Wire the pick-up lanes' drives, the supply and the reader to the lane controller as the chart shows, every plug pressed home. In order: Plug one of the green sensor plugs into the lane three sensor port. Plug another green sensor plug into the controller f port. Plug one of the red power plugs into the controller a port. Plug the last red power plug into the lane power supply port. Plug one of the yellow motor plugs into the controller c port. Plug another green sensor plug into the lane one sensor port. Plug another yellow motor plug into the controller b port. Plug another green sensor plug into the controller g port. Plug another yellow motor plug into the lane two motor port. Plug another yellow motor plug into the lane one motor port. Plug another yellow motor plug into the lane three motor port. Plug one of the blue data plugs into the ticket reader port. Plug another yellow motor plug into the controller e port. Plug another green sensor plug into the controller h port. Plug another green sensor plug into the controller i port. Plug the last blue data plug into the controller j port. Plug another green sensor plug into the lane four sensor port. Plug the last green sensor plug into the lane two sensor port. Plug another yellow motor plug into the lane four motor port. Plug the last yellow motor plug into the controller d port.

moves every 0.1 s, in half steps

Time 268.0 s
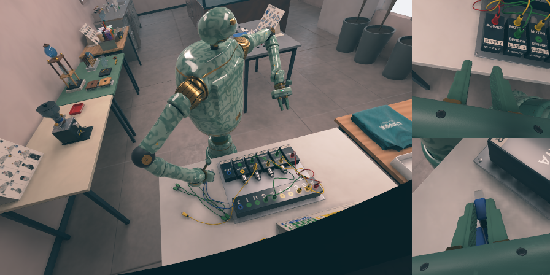C547 R479740399526578557591500459014e421640360 L602697474513564424401501484026e588621575

R501478498476460510500
R501482496473460507500
R503484495472458505500
R505484495472458503500
R505484495471458501500
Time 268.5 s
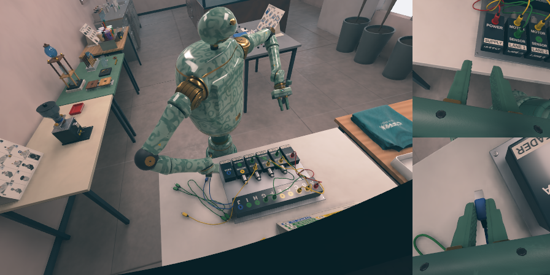C547 R480735398501592540600500497014e425640357 L602697474513564424401501484026e588621575

R505484495473460499500e501522510
R503486495472460497500
R505486495471458493500
R507486494473458491500
R507486494472458489500
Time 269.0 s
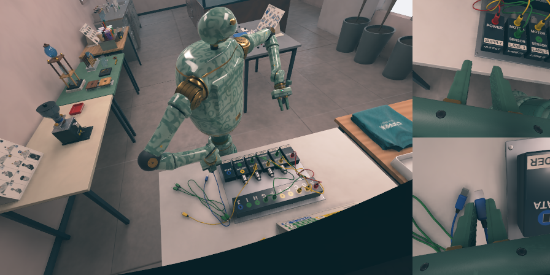C547 R481731396495599513593500536014e426645359 L602697474513564424401501484026e588621575

R507486494474458488500
R507486494476458486500
R505486497477458483500
R505486495477458481500
R507488494480458478500
